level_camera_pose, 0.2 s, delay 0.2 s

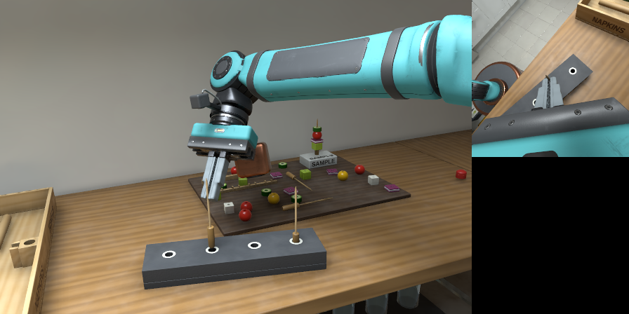R -56 280 640, -25 76 -60, -92 0 39, 3. Base. Camera 419, -2 32 95, 100 5 0
R486570410475576440408500539003 B500500500

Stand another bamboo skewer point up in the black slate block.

R486576410475576440408501539006
